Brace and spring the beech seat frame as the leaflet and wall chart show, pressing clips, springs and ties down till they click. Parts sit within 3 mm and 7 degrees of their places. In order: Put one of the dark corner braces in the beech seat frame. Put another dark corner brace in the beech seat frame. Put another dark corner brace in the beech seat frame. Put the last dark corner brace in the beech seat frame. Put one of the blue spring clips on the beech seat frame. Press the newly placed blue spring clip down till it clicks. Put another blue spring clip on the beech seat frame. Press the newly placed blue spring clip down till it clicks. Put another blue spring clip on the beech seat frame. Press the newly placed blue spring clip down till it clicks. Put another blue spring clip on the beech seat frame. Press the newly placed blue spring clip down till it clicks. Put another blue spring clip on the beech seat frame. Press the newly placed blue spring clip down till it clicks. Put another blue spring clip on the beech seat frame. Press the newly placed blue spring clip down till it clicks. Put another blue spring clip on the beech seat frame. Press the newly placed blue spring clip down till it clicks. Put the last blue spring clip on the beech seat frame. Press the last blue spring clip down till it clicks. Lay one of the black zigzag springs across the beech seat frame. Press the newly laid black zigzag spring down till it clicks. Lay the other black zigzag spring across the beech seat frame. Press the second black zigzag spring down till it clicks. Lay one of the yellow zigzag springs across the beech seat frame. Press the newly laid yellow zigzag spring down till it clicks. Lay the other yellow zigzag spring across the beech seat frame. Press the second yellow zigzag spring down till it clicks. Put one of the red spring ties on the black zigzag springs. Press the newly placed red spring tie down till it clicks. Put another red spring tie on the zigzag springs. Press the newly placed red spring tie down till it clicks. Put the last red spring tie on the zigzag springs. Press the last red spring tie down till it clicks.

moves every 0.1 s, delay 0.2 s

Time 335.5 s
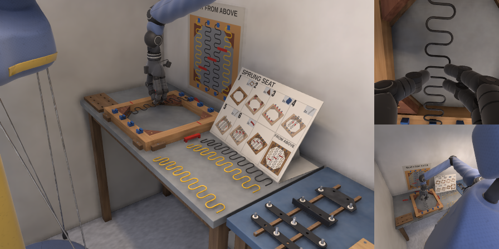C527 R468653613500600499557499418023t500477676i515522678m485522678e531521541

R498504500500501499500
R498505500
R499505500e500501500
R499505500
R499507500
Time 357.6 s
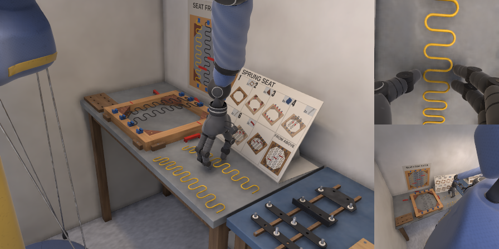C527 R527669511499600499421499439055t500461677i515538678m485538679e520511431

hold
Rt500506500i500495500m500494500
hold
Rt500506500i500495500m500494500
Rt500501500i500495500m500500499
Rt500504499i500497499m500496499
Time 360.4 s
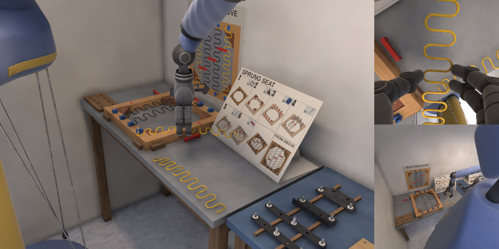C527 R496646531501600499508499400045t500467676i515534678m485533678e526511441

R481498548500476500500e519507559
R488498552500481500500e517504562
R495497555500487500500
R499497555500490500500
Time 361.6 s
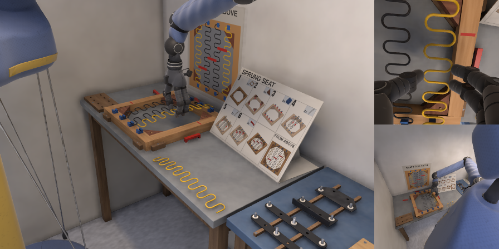C527 R490653581500600499557499418045t500467676i515534678m485533678e538519499

hold
hold
hold
R500499499
hold
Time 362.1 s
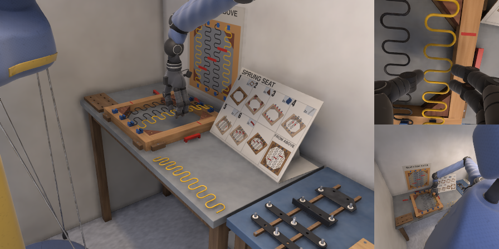C527 R490653581500600500556500417045t500467676i515534678m485533678e538519498

hold
hold
R498499500
R498502500501499500500
R498504500502499500500
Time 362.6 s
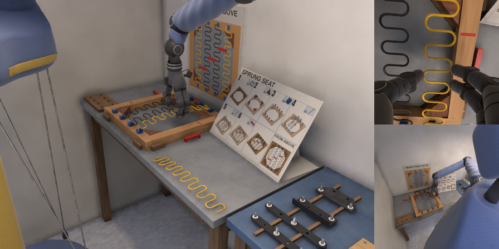C527 R490654581500600500556500417045t500467676i515534678m485533678e538519498

R498504500502500499500
R498503500
R498504500
R498504500
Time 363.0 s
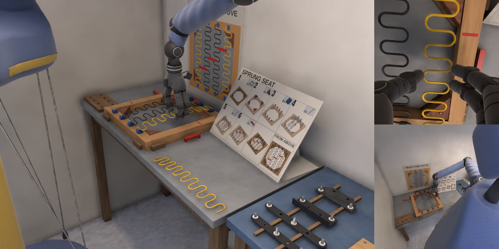C527 R490656581501600502557501418045t500467676i515534678m485533678e538520497

R498502500
hold
R499498499
hold
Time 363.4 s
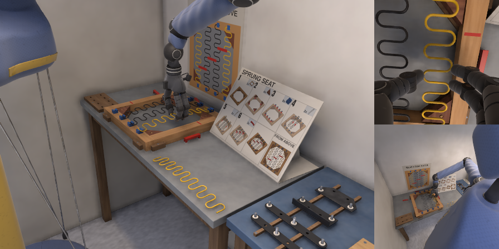C527 R490657581501600502557501418045t500467676i515534678m485533678e538521498

hold
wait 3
R498499500t500506498i500496499m500495499
Rt500501500i500499500m500499500
Rt500499500i500501500m500501500
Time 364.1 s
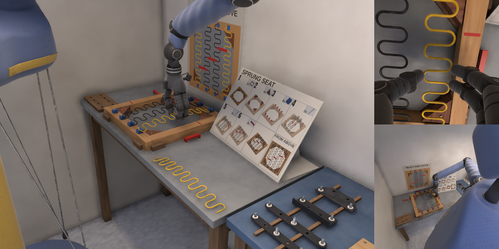C527 R490657581501600502557501418045t500466676i515534678m485533678e538521497

Rt500498500i500503500m500503500
Rt500497500i500504500m500504500
Rt500497500i500504500m500504500
Rt500496500i500501500m500502500
Rm500501500
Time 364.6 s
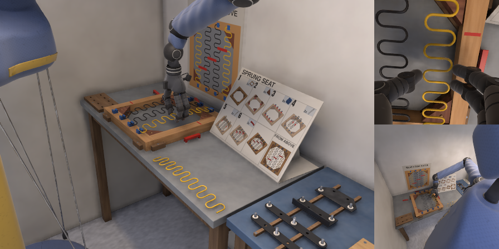C527 R490657581501600502557501418051t500463677i515537678m485537678e538521498

Ri500500501
Ri500501500
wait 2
R499494500499500500500
R499489500
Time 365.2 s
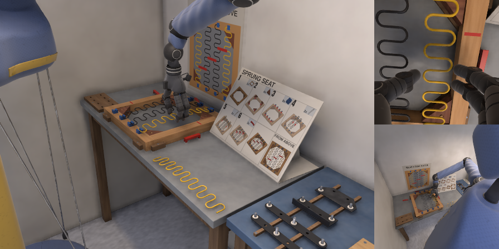C527 R490657581501600502557501418056t500460677i515539678m485538678e538521498

R499487500498500500500
R498489500498501500500
R498493500
hold
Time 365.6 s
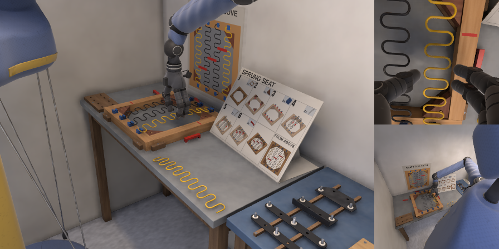C527 R490654581501600500557500418056t500460677i515539678m485538678e538520498

hold
Rt500504500i500496500m500496500
Rt500512500i500488500m500488500
Rt500512500m500488500
Rt500512500i500488500m500488500
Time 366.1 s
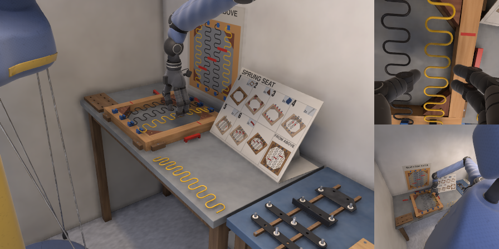C527 R490653581501600499556499417048t500464677i515535678m485534678e538519499

Rt500502500i500499500m500498500
Rt500505498i500496499m500496499
Rt500501500i500499500m500499500
Rt500505499i500496499m500496499
Rt500507499i500495499m500494499
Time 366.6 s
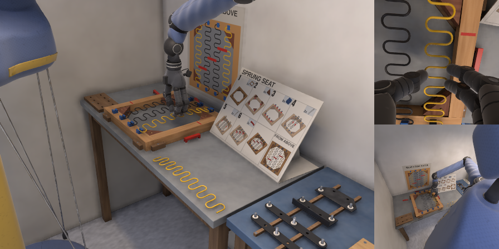C527 R490653581501600499556499417030t500474676i515526678m485525678e538519499

Rt500499500i500500501m500499500
Rt500502500i500498500m500498500
Rt500497501i500500501m500502501
hold
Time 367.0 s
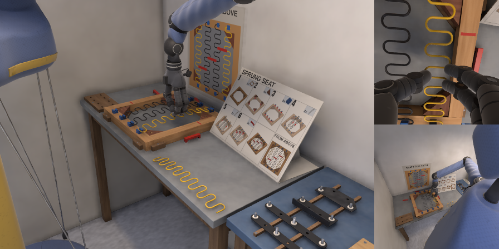C527 R490653581501600499556499417021t500478676i515522678m485521678e538519499

Rt500498501
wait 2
R498501500
R498503500
R498504500
R499505500
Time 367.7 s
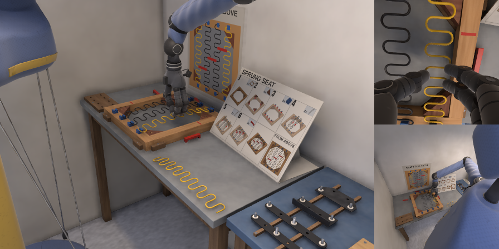C527 R490654581501600499556499417023t500476677i515522678m485522678e538520499

R499505500
R499506500
R499507500
R498505500
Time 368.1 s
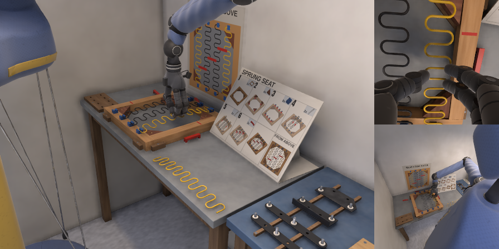C527 R490655581501600499556499417023t500477677i515523678m485522678e538520499

R498500500500500501500
R498496500
R499495500i500499501
hold
